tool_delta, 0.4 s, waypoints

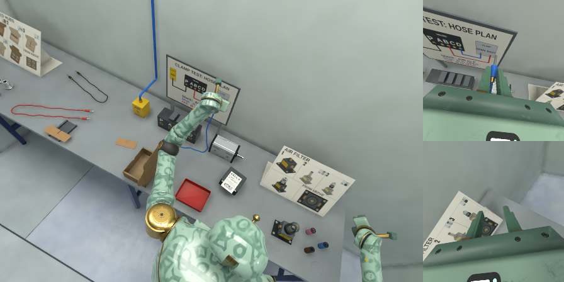R 861 889 219, 63 60 48, 38 30 -87, 42. L 171 731 714, 34 63 70, 90 0 -43, 13. Base. Camera 2064, 14 83 54, 99 -17 0

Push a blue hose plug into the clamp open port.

R500499499500500500500 L500499500500500500487 B528420529
